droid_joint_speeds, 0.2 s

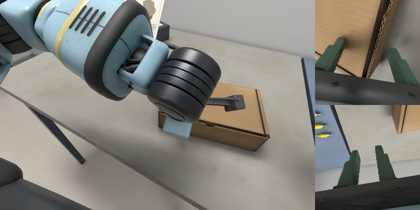R joints 152 56 -95 126 -98 84 69, 509 -234 185, 58 1 -82, -1 100 0, 26. L joints 140 22 -98 124 74 -86 14, 465 45 67, 50 1 -87, -87 -1 -50, 72. Torso joints 331. Base. Head 19 47. Camera 214 26 371, 65 22 -73, 32 -95 0

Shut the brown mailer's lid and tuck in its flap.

[0.00, 0.00, 0.00, 0.00, 0.00, 0.00, 0.00, 0.76, -0.02, -0.01, -0.02, 0.01, -0.04, 0.01, 0.02, 0.35, 0.000, 0.000, 0.000, 0.00, 0.00, 0.00]
